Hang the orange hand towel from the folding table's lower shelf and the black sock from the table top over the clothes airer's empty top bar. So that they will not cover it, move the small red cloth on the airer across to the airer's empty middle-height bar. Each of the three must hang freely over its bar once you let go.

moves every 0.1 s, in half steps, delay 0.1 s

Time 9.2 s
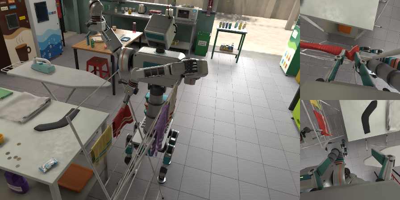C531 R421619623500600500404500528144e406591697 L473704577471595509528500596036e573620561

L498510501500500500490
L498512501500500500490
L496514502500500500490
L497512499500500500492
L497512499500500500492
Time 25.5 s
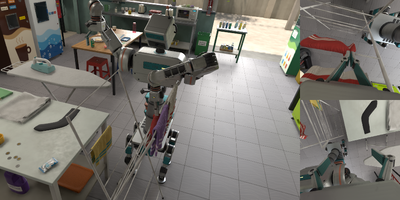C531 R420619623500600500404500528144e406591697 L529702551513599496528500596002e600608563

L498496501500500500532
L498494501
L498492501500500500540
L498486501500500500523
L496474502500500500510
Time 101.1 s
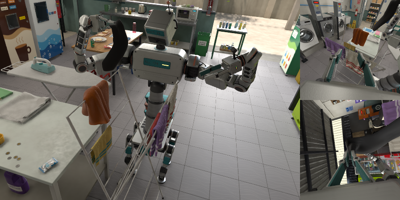C531 R455569582578486439511599491009e383659633 L586611517410541483484507599060e669649577

hold
hold
hold
hold
R503502501
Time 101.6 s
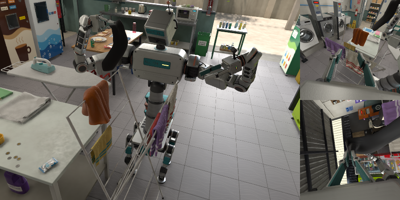C531 R455569582578486439511599491009e383659633 L586611517410541483484507599060e669649577

R511512506499494503500
R522524514501486506500
R532538521504478509500
R537548523505472511500
R537560523506470513500e511528486
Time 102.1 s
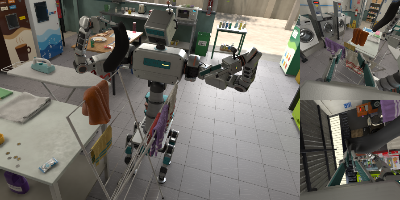C531 R458572584582488443509599493009e383660632 L586611517410541483484507599060e669649577

R532570521506470513500e515534484
R522584514506472513500e515550489
R511592510505474511500e513560499
R501600506505478511500e508566512
R491602504504482509500e506566522
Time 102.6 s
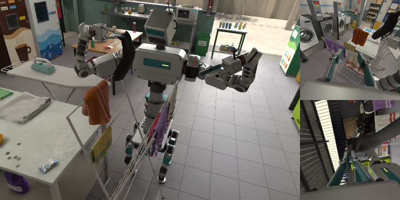C531 R464588587592498461502600498009e386670630 L587611517410541483484507599060e669649577

R478600506504488509500e501566535
R467596509503492507500e496566548
R452588516503500505500e493564561
R442582518503506505500
R435576521503512505500
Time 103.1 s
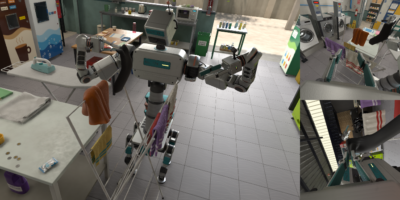C531 R459608589595503469498600501009e386685638 L587611517410541483484507599060e669649577

R430570524503516505500
R424564526503522507500e488540594
R420558528503526507500e492536592
R420554528504530509500e497532588
R422554527504530509500
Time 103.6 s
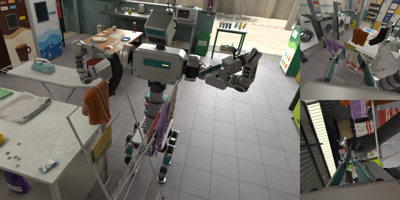C531 R444623594590506456495600503009e384697657 L586611517410541483484507599060e669649577

R428560525504526509500
R435568521505522506500
R448574516505516506500e526544552
R459578512505510506500e530546541
R471580509505506506500e533546533
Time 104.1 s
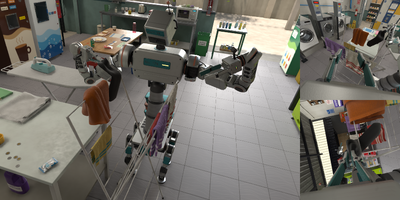C531 R429637599579511440491599507009e387706673 L586611517410541483484507599060e669649577

R478580506505506506500e535544532
R488578503e538544529
R496574502504504505500e538542524
R503568501503504505500
R506558499
